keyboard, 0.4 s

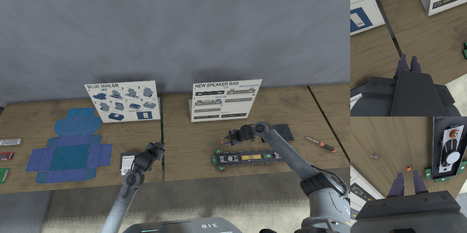R 359 876 175, -19 98 0, 1 0 -100, 28. L -84 772 131, 27 82 51, 88 0 -47, 16. Base. Head -4 68. Camera 946, 0 93 38, 100 0 0

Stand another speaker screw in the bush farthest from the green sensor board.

B 4 1 -0.5
